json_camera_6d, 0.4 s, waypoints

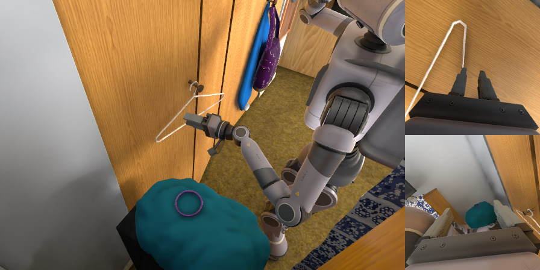R 315 -406 750, -69 56 -46, -68 -29 67, 94. L -51 -59 966, -90 -30 32, -16 -44 -88, 28. Camera 1642, 5 -67 -74
{"right": {"position": [0.315, -0.406, 0.750], "rotation": [-0.246, -0.776, -0.581, -0.681, -0.287, 0.673], "gripper": 0.094}, "left": {"position": [-0.051, -0.059, 0.966], "rotation": [-0.409, 0.843, -0.349, -0.165, -0.445, -0.880], "gripper": 0.028}}

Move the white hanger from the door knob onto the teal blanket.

{"right": {"position": [0.315, -0.406, 0.750], "rotation": [-0.246, -0.776, -0.581, -0.682, -0.287, 0.673], "gripper": 0.094}, "left": {"position": [-0.073, -0.043, 0.998], "rotation": [-0.306, 0.898, -0.316, -0.242, -0.394, -0.887], "gripper": 0.028}}
